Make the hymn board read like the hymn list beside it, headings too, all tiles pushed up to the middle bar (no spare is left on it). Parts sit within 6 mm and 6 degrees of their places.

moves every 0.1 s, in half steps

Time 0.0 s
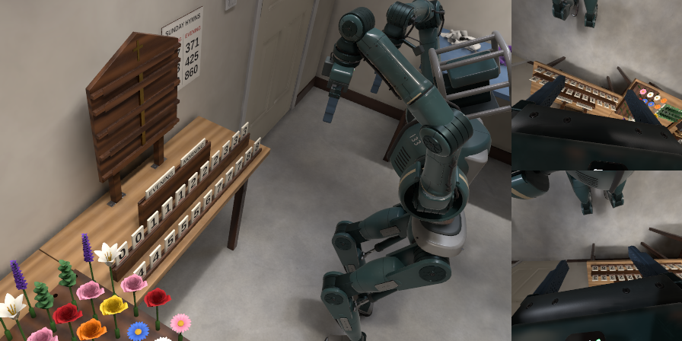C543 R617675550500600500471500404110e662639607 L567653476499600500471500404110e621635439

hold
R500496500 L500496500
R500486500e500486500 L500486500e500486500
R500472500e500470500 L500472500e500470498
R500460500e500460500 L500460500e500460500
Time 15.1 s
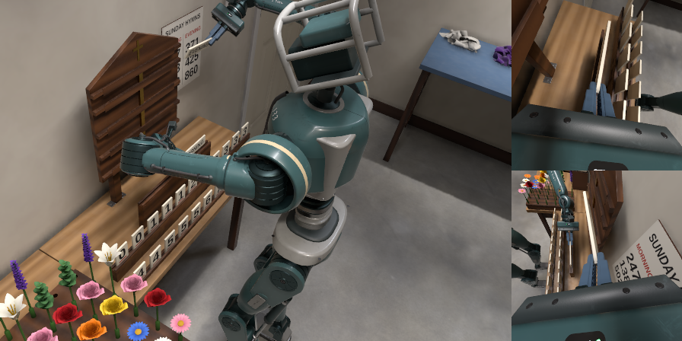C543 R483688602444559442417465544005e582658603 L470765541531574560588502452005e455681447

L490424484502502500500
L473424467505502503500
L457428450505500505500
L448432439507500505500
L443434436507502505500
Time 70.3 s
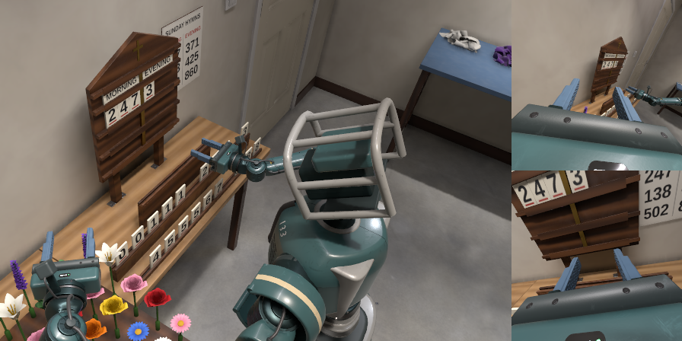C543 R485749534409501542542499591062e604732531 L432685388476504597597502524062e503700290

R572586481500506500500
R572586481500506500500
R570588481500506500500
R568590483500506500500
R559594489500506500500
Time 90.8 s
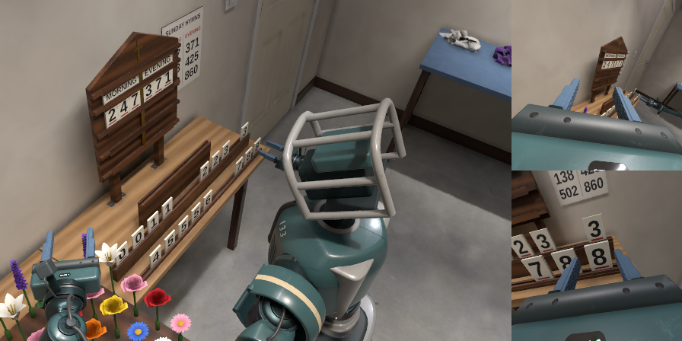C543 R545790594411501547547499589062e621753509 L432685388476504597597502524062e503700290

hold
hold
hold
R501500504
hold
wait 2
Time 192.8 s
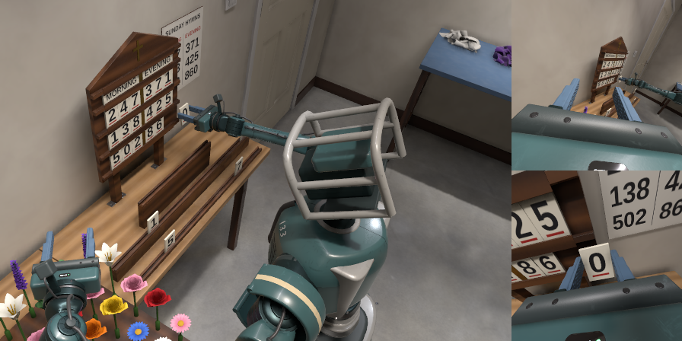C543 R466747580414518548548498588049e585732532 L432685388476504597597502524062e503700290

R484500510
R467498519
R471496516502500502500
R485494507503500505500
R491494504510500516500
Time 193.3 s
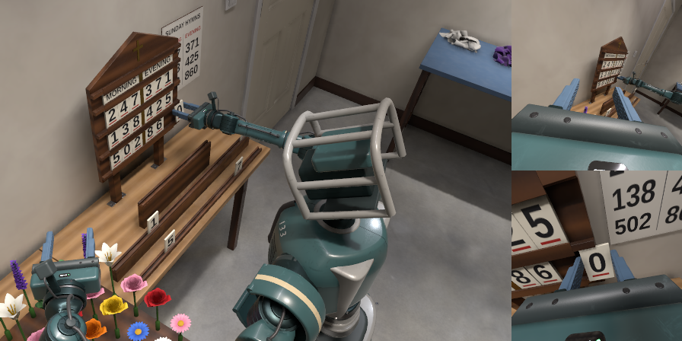C543 R460746583413514548548498588049e578732531 L432685388476504597597502524062e503700290

R490498500514500526500
R489502488510500520500
R491504475
R490502473502502502500
R489502476500500502510
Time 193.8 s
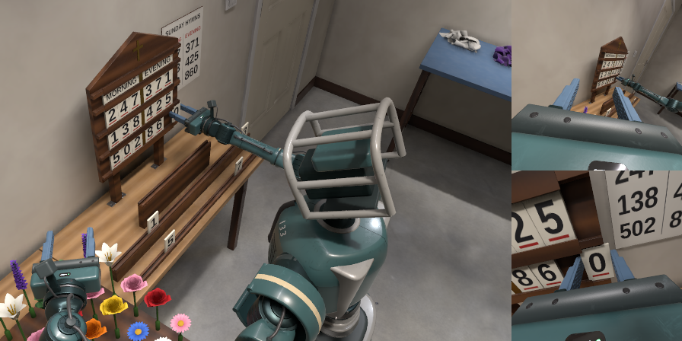C543 R457746580413501549549498587049e573746521 L432685388476504597597502524062e503700290

R490502473500496500509
R494500483500496500500
R494500483500486500500
R495500477500474500500
R494498473500476500500
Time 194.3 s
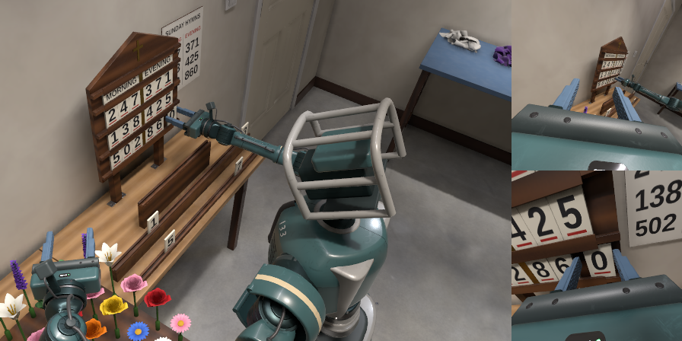C543 R456746574407501538537498593058e575744523 L432685388476504597597502524062e503700290

R489500468500484500500
R488500472
R490500482
R494502491
hold
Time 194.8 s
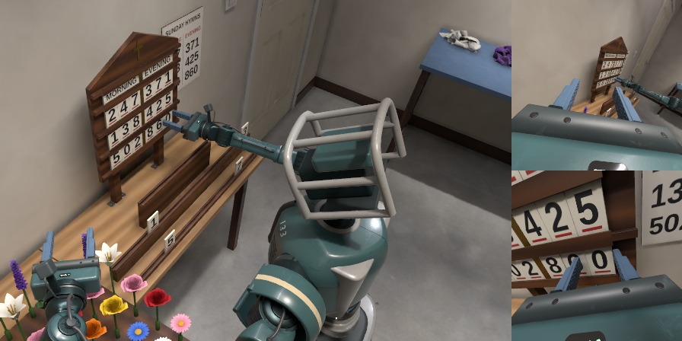C543 R453746569406501533533498594058e575743524 L432685388476504597597502524062e503700290

hold
R521500491
R543498483500500500522
R562490473500504500500
R572484462500512500500e573534480
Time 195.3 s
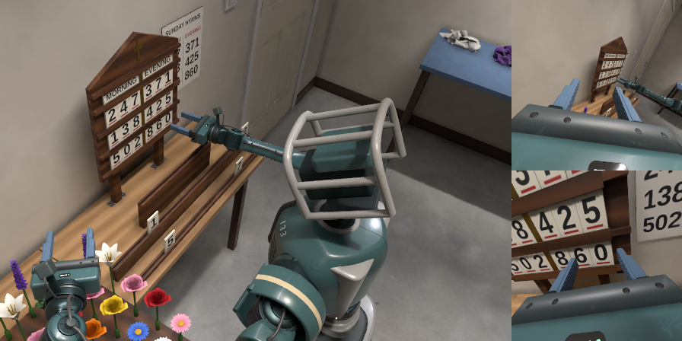C543 R463745564407501536536498593076e585745524 L432685388476504597597502524062e503700290

R578480455498516502500
R576478455498516502500
R562480464500514502500
R546486474500512502500
R526494486
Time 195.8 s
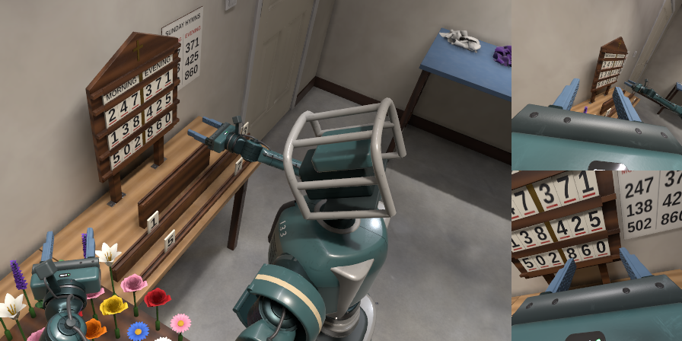C543 R480740554412500547547500588080e601753517 L432685388476504597597502524062e503700290

hold
hold
R498500500
hold
hold
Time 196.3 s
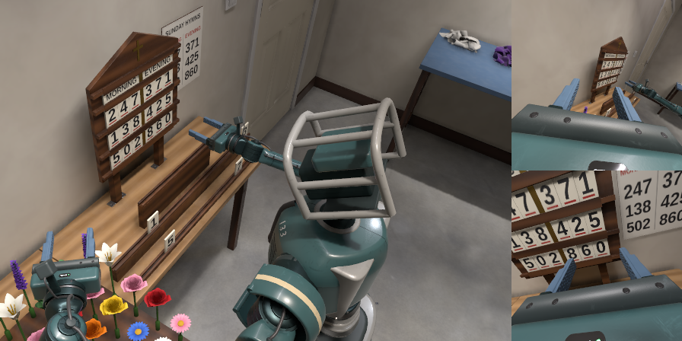C543 R480740554412500547547500588080e602754516 L432685388476504597597502524062e503700290

hold
hold
hold
hold
hold
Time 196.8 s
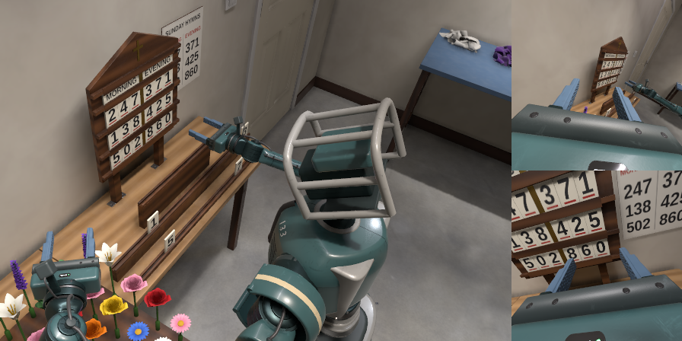C543 R480740554412500547547500588080e602754516 L432685388476504597597502524062e503700290

done
